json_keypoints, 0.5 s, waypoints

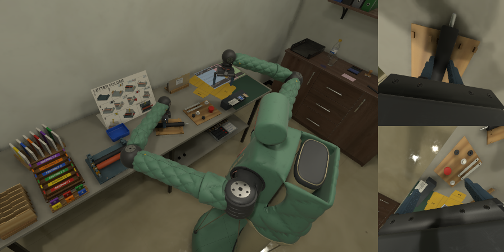R 489 -550 1108, 0 0 -100, 83 56 0, 110. L 746 -214 831, 0 0 -100, 64 -77 0, 32. Base. Camera 107 756 2052, 29 -63 -72, -86 -50 9
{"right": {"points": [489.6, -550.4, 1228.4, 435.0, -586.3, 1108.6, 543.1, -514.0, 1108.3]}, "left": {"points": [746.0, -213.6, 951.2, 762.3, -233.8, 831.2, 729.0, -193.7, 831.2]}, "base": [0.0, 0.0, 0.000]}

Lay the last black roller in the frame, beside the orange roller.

{"right": {"points": [489.8, -550.6, 1228.3, 435.2, -586.4, 1108.4, 543.3, -514.1, 1108.1]}, "left": {"points": [744.9, -200.9, 998.0, 753.5, -209.6, 878.2, 739.8, -193.6, 877.9]}}
